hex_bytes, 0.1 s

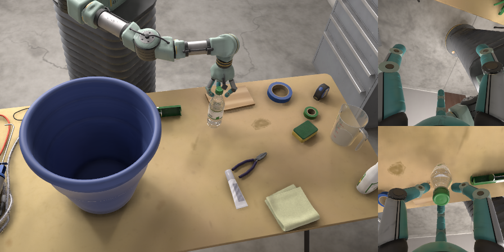R 195 1223 1157, 0 100 0, -88 0 48, 49, tips 0 -33 146, 28 16 146, -27 16 146. L 97 938 1568, 0 100 0, -55 0 -84, 142, tips 0 82 147, 71 -41 147, -71 -41 147. Camera 1421, 5 78 62, 100 -6 0

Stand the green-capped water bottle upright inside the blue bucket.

8008008008008008009D78008008007F37FE802800800800800800800800800800000800800800800800800800800800
